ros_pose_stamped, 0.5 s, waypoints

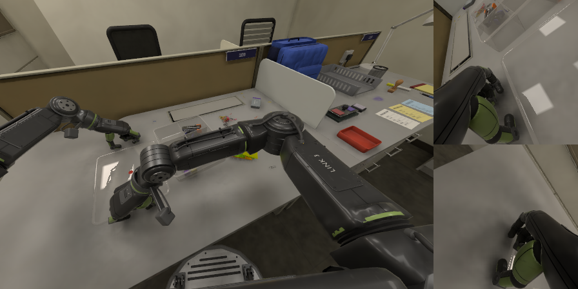R 276 204 -3, 16 7 -98, -38 93 0, 24, tips 16 19 106, 16 74 108, 6 43 74, -10 40 66, -22 39 60. L 555 322 -1, -1 0 -100, -37 93 0, 24, tips 17 -19 106, 16 -74 108, 7 -43 74, -10 -40 66, -22 -39 60. Base. Head -6 46. Camera 102 -5 439, 69 -7 -72, -10 -100 0
right_pose: {position: {x: 0.2764, y: 0.2039, z: -0.0026}, orientation: {x: -0.191, y: 0.978, z: 0.018, w: 0.087}}
right_gripper: {position: 0.0244}
right_thumb: {thumb_x: 0.0162, thumb_y: 0.0193, thumb_z: 0.1064}
right_index: {index_x: 0.0163, index_y: 0.0742, index_z: 0.1077}
right_middle: {middle_x: 0.0060, middle_y: 0.0433, middle_z: 0.0740}
right_ring: {ring_x: -0.0098, ring_y: 0.0402, ring_z: 0.0659}
right_little: {little_x: -0.0216, little_y: 0.0390, little_z: 0.0595}
left_pose: {position: {x: 0.5548, y: 0.3223, z: -0.0012}, orientation: {x: 0.190, y: -0.982, z: -0.001, w: 0.004}}
left_gripper: {position: 0.0244}
left_thumb: {thumb_x: 0.0166, thumb_y: -0.0195, thumb_z: 0.1061}
left_index: {index_x: 0.0163, index_y: -0.0742, index_z: 0.1076}
left_middle: {middle_x: 0.0065, middle_y: -0.0435, middle_z: 0.0738}
left_ring: {ring_x: -0.0098, ring_y: -0.0403, ring_z: 0.0659}
left_little: {little_x: -0.0216, little_y: -0.0390, little_z: 0.0595}
base: {forward: 0.0000, left: 0.0000, turn_left: 0.000}
head: {pan: -0.100, tilt: 0.800}

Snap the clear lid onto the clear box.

right_pose: {position: {x: 0.2812, y: 0.2061, z: -0.0072}, orientation: {x: -0.193, y: 0.977, z: 0.022, w: 0.087}}
right_gripper: {position: 0.0251}
right_thumb: {thumb_x: 0.0161, thumb_y: 0.0189, thumb_z: 0.1068}
right_index: {index_x: 0.0166, index_y: 0.0758, index_z: 0.1084}
right_middle: {middle_x: 0.0060, middle_y: 0.0431, middle_z: 0.0732}
right_ring: {ring_x: -0.0098, ring_y: 0.0402, ring_z: 0.0660}
right_little: {little_x: -0.0216, little_y: 0.0391, little_z: 0.0593}
left_pose: {position: {x: 0.5492, y: 0.3199, z: -0.0067}, orientation: {x: 0.190, y: -0.982, z: 0.001, w: 0.003}}
left_thumb: {thumb_x: 0.0159, thumb_y: -0.0190, thumb_z: 0.1058}
left_index: {index_x: 0.0160, index_y: -0.0742, index_z: 0.1075}
left_middle: {middle_x: 0.0066, middle_y: -0.0431, middle_z: 0.0732}
left_ring: {ring_x: -0.0099, ring_y: -0.0396, ring_z: 0.0656}
left_little: {little_x: -0.0214, little_y: -0.0391, little_z: 0.0595}
base: {forward: -0.0001, left: -0.0002, turn_left: 0.000}
head: {pan: -0.098, tilt: 0.800}
